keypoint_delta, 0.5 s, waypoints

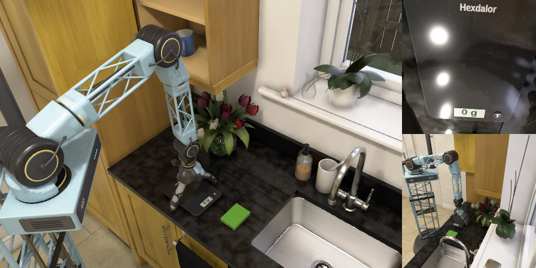R -138 1295 1147, -2 100 -2, 68 2 73, 152, tips 0 -113 162, 30 115 162, 0 113 163, -30 114 163. Camera 1314, -5 64 77, 100 8 0

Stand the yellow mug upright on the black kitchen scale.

R500483499t500500500i500496501m500498501r500497501
